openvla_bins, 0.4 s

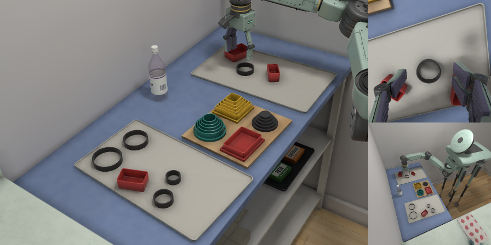R 185 -238 1549, 6 78 62, -61 -47 64, 77. Base. Camera 883, -6 -78 -62

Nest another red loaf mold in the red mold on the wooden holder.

133 89 184 128 136 134 164 128 128 128
